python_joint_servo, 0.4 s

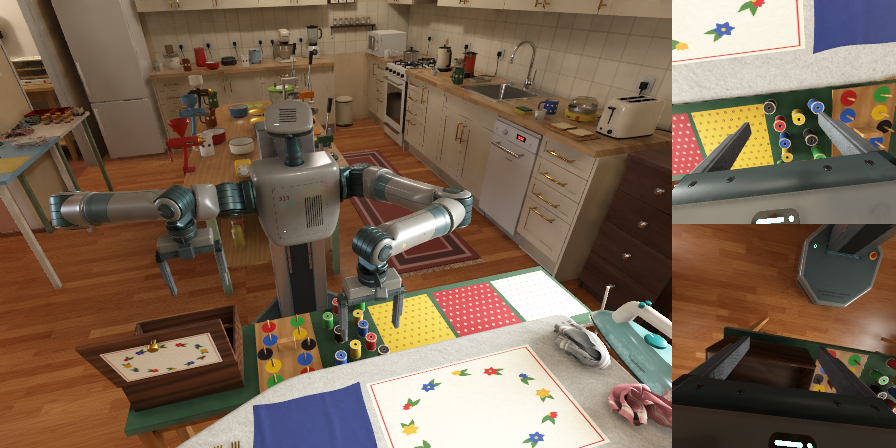R joints 132 69 -105 132 -63 98 -116, 391 -345 960, 0 0 -100, 1 100 0, 125. L joints 101 20 -87 87 100 -98 67, 638 63 913, 0 0 -100, 0 -100 0, 125. Torso joints 526. Base. Camera 1229 -177 1633, -81 22 -54, 28 96 -3
right.servo_j([2.301, 1.200, -1.831, 2.309, -1.096, 1.710, -2.028])
right.gripper.move(0.125)
left.servo_j([1.766, 0.357, -1.513, 1.510, 1.745, -1.706, 1.167])
left.gripper.move(0.125)
torso.move(0.526)
base.move(0.000, 0.000, 0.000)

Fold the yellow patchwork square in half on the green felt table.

right.servo_j([2.278, 1.095, -1.826, 2.317, -1.083, 1.637, -1.821])
right.gripper.move(0.117)
left.servo_j([1.761, 0.408, -1.501, 1.572, 1.745, -1.716, 1.064])
left.gripper.move(0.117)
